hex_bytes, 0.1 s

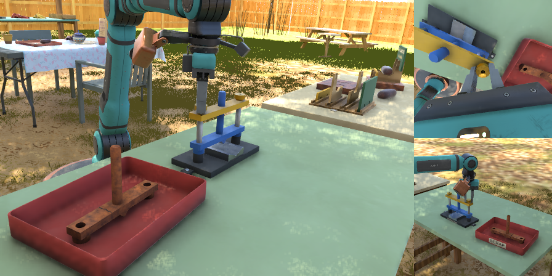R -2 217 798, 0 100 0, 3 0 -100, 27. Base. Camera 372, 2 35 94, 100 -6 0

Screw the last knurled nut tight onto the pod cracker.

8008008008008009DEFFE800800800
